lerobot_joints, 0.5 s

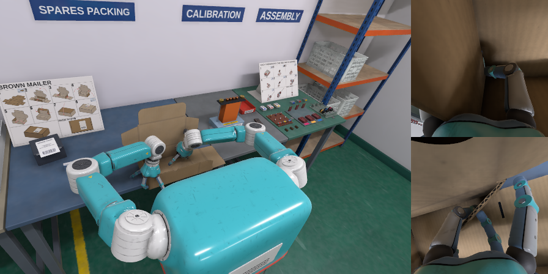R joints 73 34 -72 99 -131 80 54, 531 -78 810, 47 5 -88, -78 -44 -44, 0, tips 0 -10 124, 76 0 122, 0 1 120, -76 0 122. L joints 76 35 -74 97 -96 99 23, 408 132 794, -15 21 -97, 57 -78 -26, 11, tips 0 18 118, 90 0 114, 0 -7 116, -90 0 113. Torso joints 361. Base. Camera -255 329 1663, 64 -45 -63, -48 -87 14
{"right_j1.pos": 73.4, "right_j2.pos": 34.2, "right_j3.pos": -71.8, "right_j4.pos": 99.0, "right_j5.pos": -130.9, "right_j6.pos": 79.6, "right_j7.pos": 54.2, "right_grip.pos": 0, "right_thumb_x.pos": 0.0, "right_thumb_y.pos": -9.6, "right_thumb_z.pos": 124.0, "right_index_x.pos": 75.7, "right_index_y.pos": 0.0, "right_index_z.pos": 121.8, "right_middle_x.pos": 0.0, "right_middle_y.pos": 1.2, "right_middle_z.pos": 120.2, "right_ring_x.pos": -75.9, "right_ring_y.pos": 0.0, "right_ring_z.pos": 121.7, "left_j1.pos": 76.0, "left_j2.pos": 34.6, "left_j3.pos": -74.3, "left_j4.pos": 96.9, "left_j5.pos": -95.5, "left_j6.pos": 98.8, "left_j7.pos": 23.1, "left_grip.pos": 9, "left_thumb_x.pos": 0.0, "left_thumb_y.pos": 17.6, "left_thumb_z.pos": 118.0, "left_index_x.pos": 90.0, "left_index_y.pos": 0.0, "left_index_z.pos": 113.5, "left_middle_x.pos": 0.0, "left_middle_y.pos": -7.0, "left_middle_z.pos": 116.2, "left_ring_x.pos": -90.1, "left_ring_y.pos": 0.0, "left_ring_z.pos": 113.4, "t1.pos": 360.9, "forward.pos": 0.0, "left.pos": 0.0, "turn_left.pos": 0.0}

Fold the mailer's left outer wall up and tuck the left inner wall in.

{"right_j1.pos": 73.3, "right_j2.pos": 34.5, "right_j3.pos": -71.7, "right_j4.pos": 99.3, "right_j5.pos": -131.4, "right_j6.pos": 79.6, "right_j7.pos": 54.7, "right_grip.pos": 0, "right_thumb_x.pos": 0.0, "right_thumb_y.pos": 18.4, "right_thumb_z.pos": 104.0, "right_index_x.pos": 76.3, "right_index_y.pos": 0.0, "right_index_z.pos": 121.4, "right_middle_x.pos": 0.0, "right_middle_y.pos": -31.7, "right_middle_z.pos": 84.2, "right_ring_x.pos": -76.0, "right_ring_y.pos": 0.0, "right_ring_z.pos": 121.3, "left_j1.pos": 74.8, "left_j2.pos": 37.0, "left_j3.pos": -71.9, "left_j4.pos": 100.2, "left_j5.pos": -95.1, "left_j6.pos": 95.7, "left_j7.pos": 21.9, "left_grip.pos": 7, "left_thumb_x.pos": 0.0, "left_thumb_y.pos": 16.1, "left_thumb_z.pos": 117.7, "left_index_x.pos": 91.2, "left_index_y.pos": 0.0, "left_index_z.pos": 112.6, "left_middle_x.pos": 0.0, "left_middle_y.pos": -8.1, "left_middle_z.pos": 117.5, "left_ring_x.pos": -91.9, "left_ring_y.pos": 0.0, "left_ring_z.pos": 111.9, "t1.pos": 360.4, "forward.pos": 0.0, "left.pos": 0.0, "turn_left.pos": 0.0}
